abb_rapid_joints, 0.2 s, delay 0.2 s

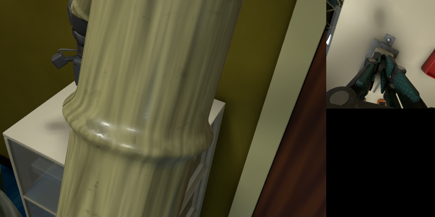R joints 163 3 41 121 -18 -49 130, 502 65 936, 0 1 -100, 98 18 0, 12. Torso joints 416. Camera 15 -325 1446, 71 33 -63, 47 -88 7
MoveAbsJ [163.1,3.3,40.6,121.1,-17.5,-49.1,130.1], vmax, fine, tool0;
g_MoveTo 12.3;
Set_torso [415.7];

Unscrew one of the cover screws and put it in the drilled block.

MoveAbsJ [166.1,0.2,38.2,121.7,-11.8,-47.9,140.9], vmax, fine, tool0;
g_MoveTo 0.0;
Set_torso [414.9];
